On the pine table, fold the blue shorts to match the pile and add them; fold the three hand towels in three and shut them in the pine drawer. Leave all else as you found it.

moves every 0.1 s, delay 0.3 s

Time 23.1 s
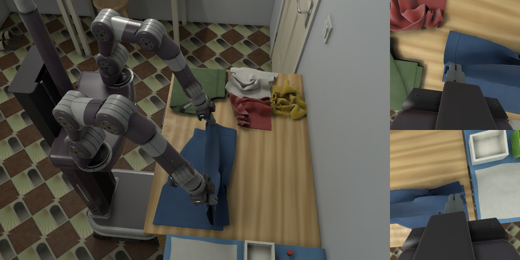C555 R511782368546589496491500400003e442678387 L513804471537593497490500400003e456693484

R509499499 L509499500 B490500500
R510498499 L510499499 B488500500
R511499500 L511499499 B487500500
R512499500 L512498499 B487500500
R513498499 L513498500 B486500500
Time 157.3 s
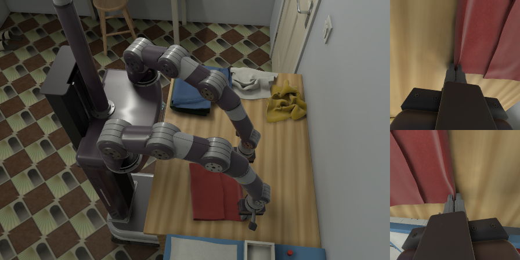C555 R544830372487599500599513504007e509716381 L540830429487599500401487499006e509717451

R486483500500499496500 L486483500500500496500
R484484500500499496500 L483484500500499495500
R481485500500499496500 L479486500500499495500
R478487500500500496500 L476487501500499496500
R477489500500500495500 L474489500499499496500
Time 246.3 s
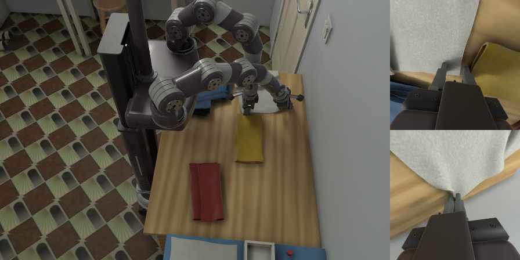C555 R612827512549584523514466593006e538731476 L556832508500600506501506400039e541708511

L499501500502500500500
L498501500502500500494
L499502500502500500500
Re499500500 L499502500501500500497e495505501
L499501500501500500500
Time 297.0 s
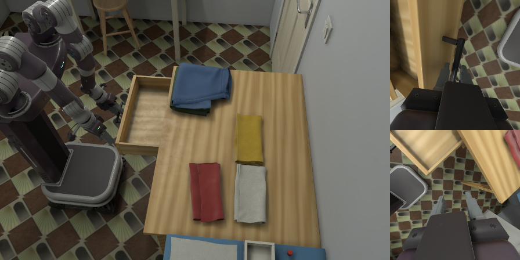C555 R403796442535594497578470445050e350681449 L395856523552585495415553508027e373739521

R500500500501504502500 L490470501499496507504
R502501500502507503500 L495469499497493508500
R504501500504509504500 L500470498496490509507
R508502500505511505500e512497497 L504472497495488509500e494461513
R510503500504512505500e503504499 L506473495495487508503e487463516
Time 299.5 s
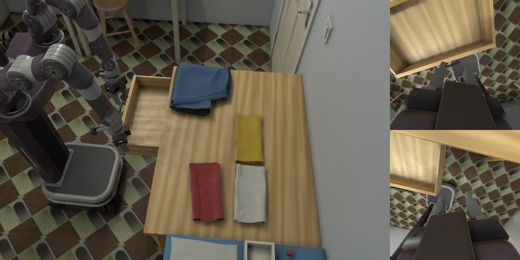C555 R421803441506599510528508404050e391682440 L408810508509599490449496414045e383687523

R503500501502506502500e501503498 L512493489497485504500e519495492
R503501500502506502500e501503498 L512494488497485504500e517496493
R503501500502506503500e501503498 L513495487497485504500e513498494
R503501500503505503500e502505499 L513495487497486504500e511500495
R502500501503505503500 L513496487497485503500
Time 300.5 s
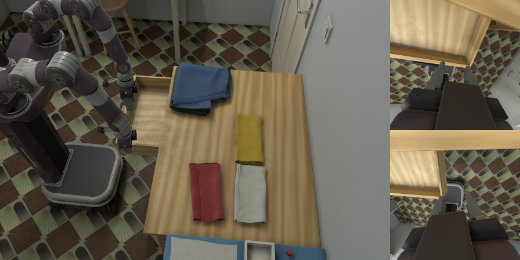C555 R424805441499598517506517402050e393687438 L421805495501599483501483401048e396685517

hold
R499499500500501500500
hold
L499499501500499500500
hold
hold
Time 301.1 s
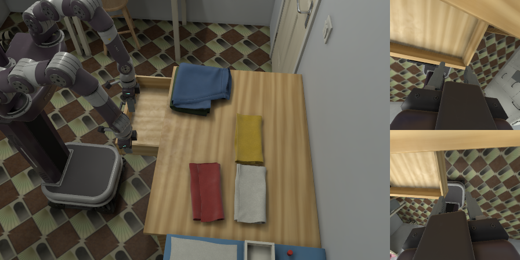C555 R425805440499598518505518402050e393687438 L422805494501598482504482402048e396685517

R499499501
hold
B502499500
B507495500
B515490500
B524485500
B532480501
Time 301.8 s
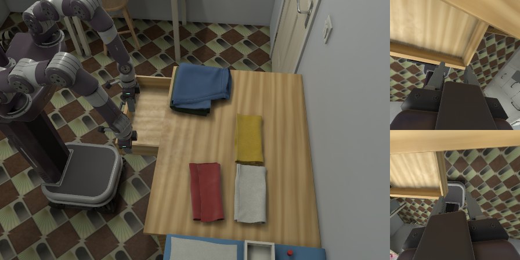C555 R425805440499598518505518402050e394687437 L422805494501598482505482402048e397685516

B539475501
B545471501
B550468500
B554466501
B558463501
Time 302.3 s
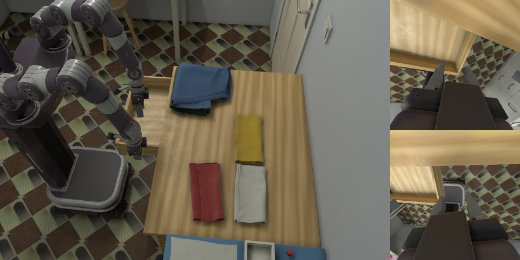C555 R440805429499598518505518402050e410687424 L437805483501598482505482402048e413686503

B560462501
B561462501
B560462501
B558463500
B554465500
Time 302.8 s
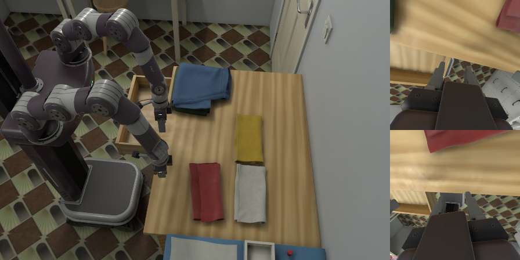C555 R467805407499598518505518402050e438687402 L464805461501598482506482402048e441685481

L498499501 B550468501
B546471501
B540475501
B533479500
B525484500
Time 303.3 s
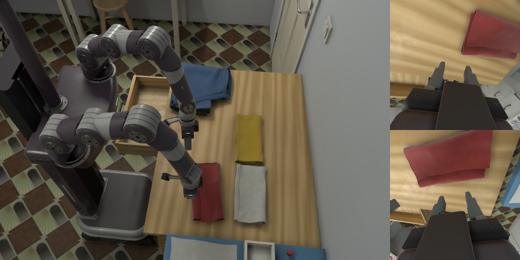C555 R494805386499598518505518402050e464687382 L491805440501598482506482402048e467685461

B517489500
R498498502
hold
hold
hold
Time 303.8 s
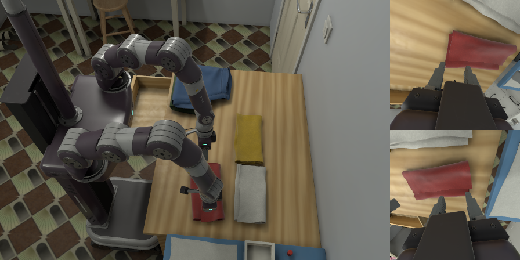C555 R508805376499598518505518402050e475687373 L504805429501598482506482402048e478685452

hold
hold
hold
hold
hold
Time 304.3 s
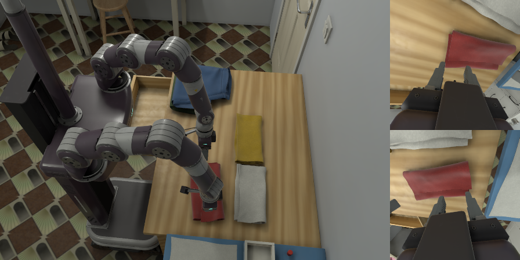C555 R507805376499598518505518402050e475687373 L504805430501598482506482402048e478686452

hold
hold
hold
L500499500
L501499499499500499500
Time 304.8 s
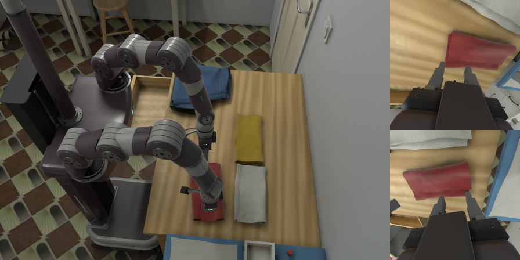C555 R507805377499598518505518402050e475687373 L504805430501598482506482402048e478685452

L503500497498500498500
L506500495497500496500
L510500494497500495500
L512499494497499494500
L514500495497499493500e502504500
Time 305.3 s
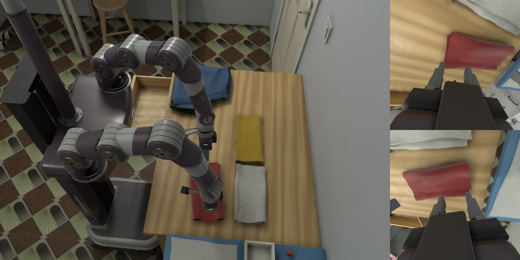C555 R507805376499598518505518402050e475687373 L505806429503598480506480402048e478686452

L515500496498499492500e503504500
L517501499499499492500e503505499
L518501502500498492500e502506499
L517501505502498492500e501505499
L515503508504498492500e502506499
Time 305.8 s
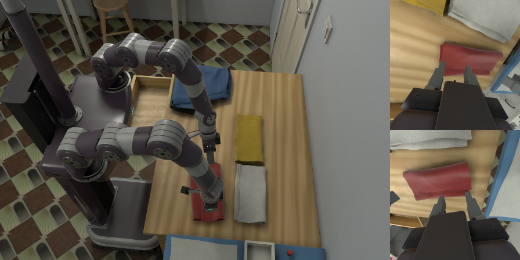C555 R507805376499598518505518402050e475687373 L513806426514596476504475403048e478688452

L513504511505497494500e502506499
L509505513506497496500e503506499
L505506514507498498500
L499507514507498501500
L494508513507498503500e504505498
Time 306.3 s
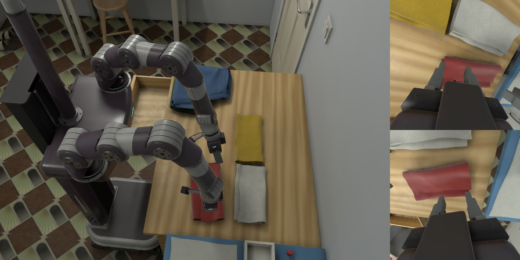C555 R507805376499598518505518402050e475687373 L521808430526595483506481402048e479691452

L490508511506499505500e502506498
Re501502500 L487508507504500506500e499508500
L485508503502500507500e500508500
L484507499500500508500e501506500
L484506496498501508500e502506500
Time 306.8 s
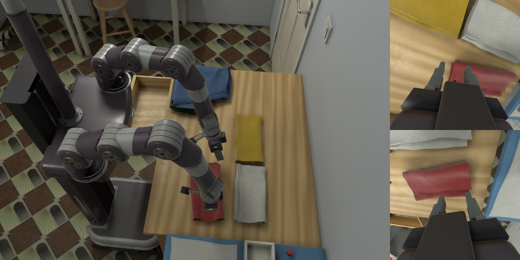C555 R507805376499598518505518402050e475687373 L519812436522597494509492401048e480694451

Re501502500 L485505493496502507500e501506501
L487503491496502506500
L489502490495501505500
L491502491495501505500
L494500491495501504500
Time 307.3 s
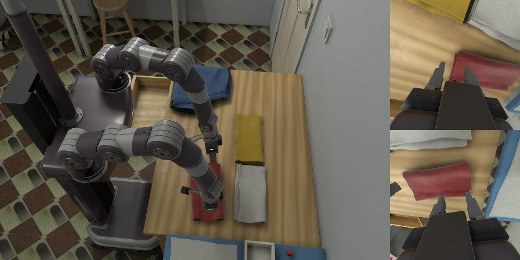C555 R507805376499598518505518402050e475687373 L511816434509599492508491401048e480696451

L495500493496501502500
L497499495497501501500
L498499497498500501500
L499499499
hold
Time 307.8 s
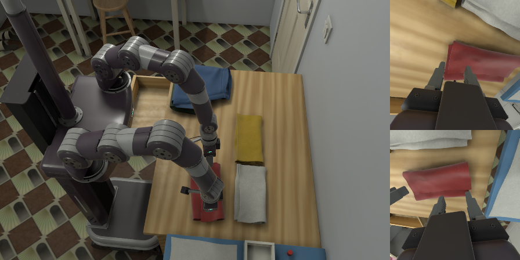C555 R507805376499598518505518402050e475687373 L508817429502599484507484402048e480698451

hold
hold
hold
L498499502
hold
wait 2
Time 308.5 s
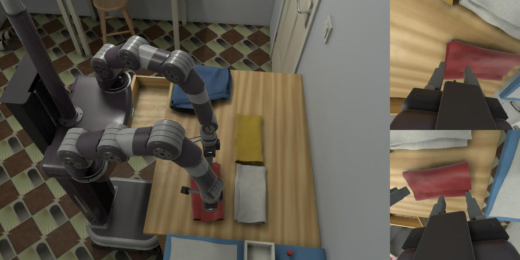C555 R507805376499598518505518402050e475687373 L508817428501599483507483402048e480698451

R500503500 L499501500500500500503
R501509500 L499503500
R502516499 L499506500
R503520498500499500503 L499508500
R504522498 L499508500
R504523498 L499508500
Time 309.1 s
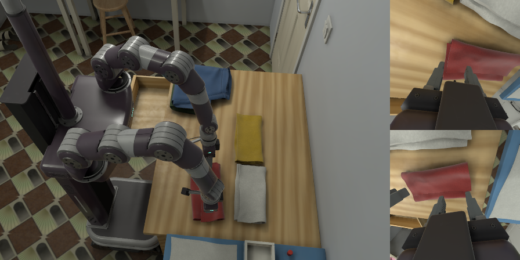C555 R508809376499598518505518402050e477691373 L508818428501599483508483402051e480699451

R504523498499500499500 L499508500500501499503
R503522498 L499508500
R502517499 L499506500
R501512500500499500500 L499504501
R501505500
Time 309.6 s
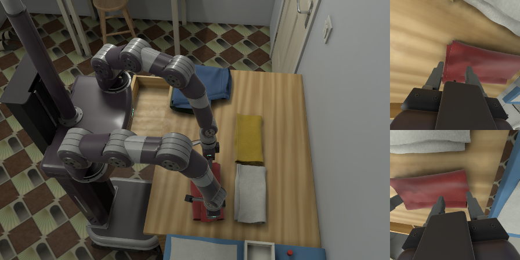C555 R511821375499598518506518402053e480702372 L508823428501599483507483402054e481703450

L499500501
hold
hold
R498500499 L498500500
R498502498 L498502500499500500500
R498505498499501499500 L497505500
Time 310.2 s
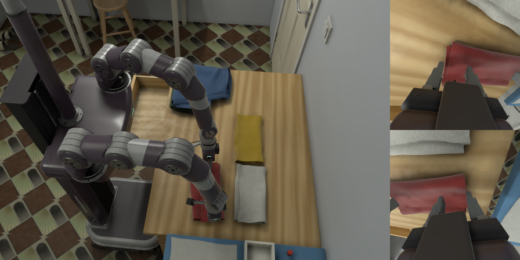C555 R511824374498598518507518402053e481706371 L508825428501599483507483402054e481705450

R498507498 L497507501
R498508499 L498508501500499500500
R498508500 L499507501
R499506500 L499506501
R499504500 L499505501
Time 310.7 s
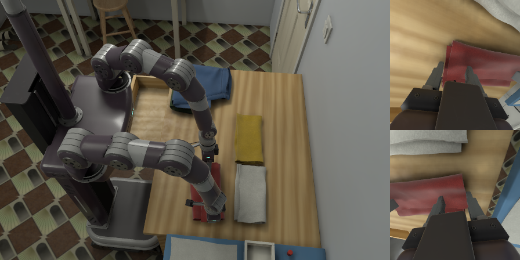C555 R511827373499599517507517402053e481708371 L507827428501598482507482402054e481708450

hold
R499500501 L499500500500500500497
L499499500500500500496
hold
L499499501500500500503
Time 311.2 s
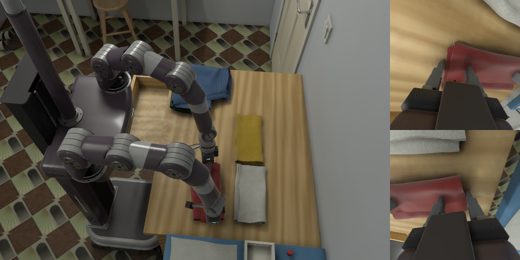C555 R511830373499599517507517402053e481710371 L507830428501598482507482402054e481710450

hold
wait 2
L499500501
R499501501 L499501500
R499502501 L499502500
R499502501
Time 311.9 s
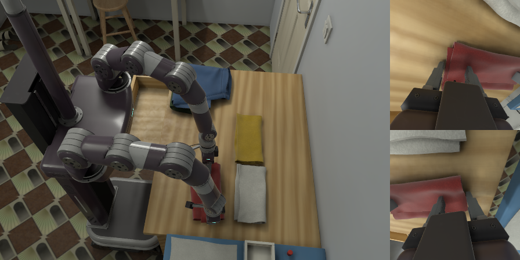C555 R511830373499599517507517402053e481711371 L507830428501598483507483402053e481710450

R499502501 L499501501
R499502501 L499502500
R499502501 L499502500
hold
hold
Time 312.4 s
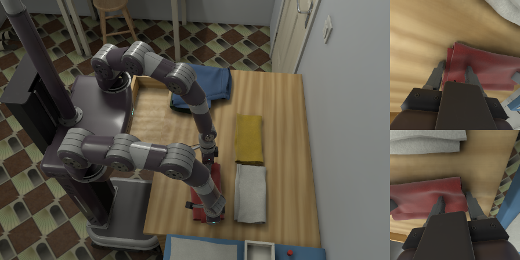C555 R511831373499599517507517402053e482712371 L507831428501598483507483402053e482711450

R499501502501500500495 L499501500499500500494
L499501499
R499502503502500500490 L499502498498500500490
R499501503502500500500 L499501498498500500500
R499501503503500500493 L499501498498500500494
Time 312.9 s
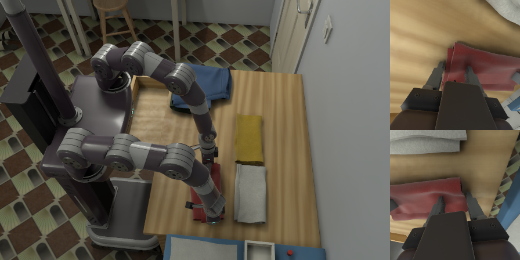C555 R511831374499599517507517402048e482712371 L507831427501598482507482402047e481711450

R499502504503500500500 L499501498497500500500
R499501503503500500493 L499501498496500500492
R498501504504500501500 L499501498496501500500
R498501503505500501493 L499501499496500500493
R499502503505500500500 L499501498496500500500
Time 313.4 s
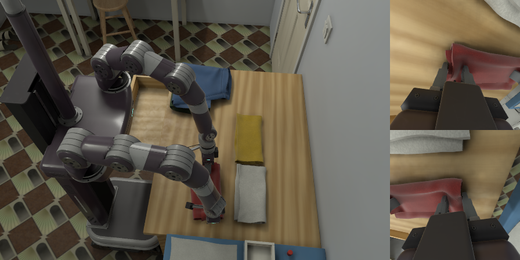C555 R511832375499598521507521403028e482713370 L507831426502597478507478403028e481712451

R499502503505500500492 L498502498496500500492
R499501503505500501500 L499502498495500499500
R499501502504500501491 L499502500496500499492
R499502502503500500491 L498501500498500500492
R499502502501500500493 L498502501499500500494
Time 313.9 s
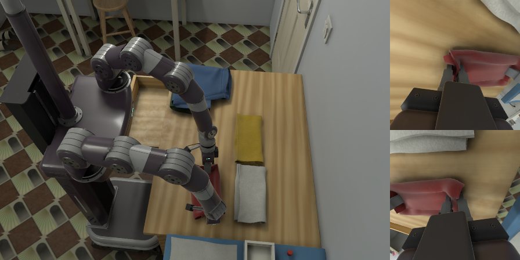C555 R510831376498595530507530405017e481715367 L507831425502595470507470405016e479714454

R499502501500500500493 L498502501500500500494
R499502501499500500493 L499502502500499501495
L499503502501499501495
hold
L498502502501500500500
